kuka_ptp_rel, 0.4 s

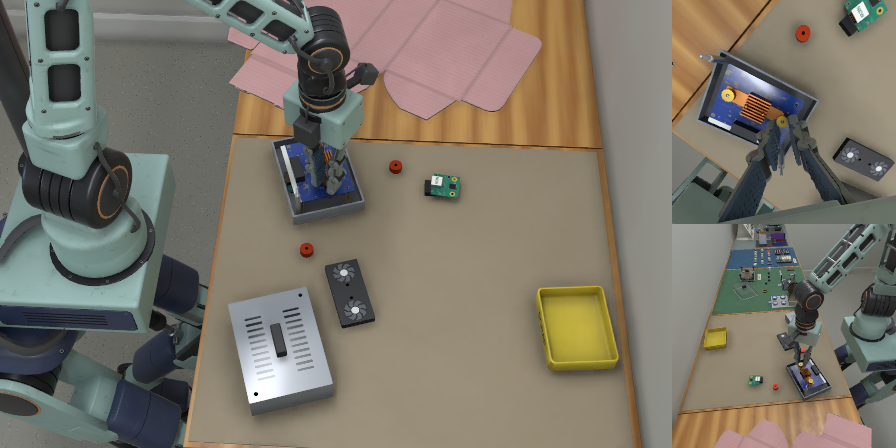R joints -71 8 -50 130 9 45 -45, 343 134 63, 1 0 -100, 87 -50 0, 15. Torso joints 239. Base. Camera 417 -712 1176, -4 56 -82, 100 6 -1

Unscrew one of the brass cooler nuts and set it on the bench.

PTP_REL {A1 9.02, A2 0.20, A3 8.89, A4 -1.28, A5 -1.20, A6 0.46, A7 -47.17}
GRIP(0.0)
